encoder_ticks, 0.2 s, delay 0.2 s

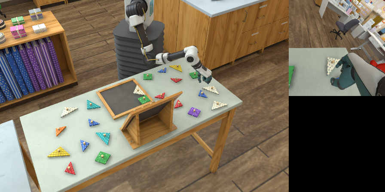R joints 22 17 95 18 -79 -1, 553 -325 67, 0 0 -100, 100 4 0, 22, tips 15 21 125, 15 73 125, 6 44 74, -10 40 66, -22 39 60. Torso joints 403. Base. Camera 636 -1720 1182, -25 69 -68, 95 33 -2
2304,2247,3130,2257,1145,2041,22,15,21,125,15,73,125,6,44,74,-10,40,66,-22,39,60,403,0,0,2048

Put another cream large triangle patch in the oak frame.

2302,2250,3131,2260,1147,2042,22,15,21,125,15,72,125,6,44,73,-10,40,66,-22,39,60,403,12,8,2063
